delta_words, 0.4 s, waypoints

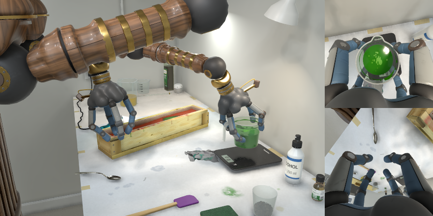R -163 392 935, 22 97 -6, 90 -17 41, 51, tips 0 -38 179, 33 0 179, 0 33 179, -33 0 179. L 320 446 1074, 49 87 6, 69 -35 -63, 99, tips 0 55 178, 59 -1 178, 0 -64 178, -60 0 179. Camera 572, -1 31 95, 100 3 0

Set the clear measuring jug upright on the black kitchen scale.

R left 87 down 49 away 17 tipnear 2 ccw 2 tipright 2 close 17t500506500i496500500m500496500r504500500 L right 19 down 28 near 13 cw 2 close 14t500482495i472501492m500529493r529500492
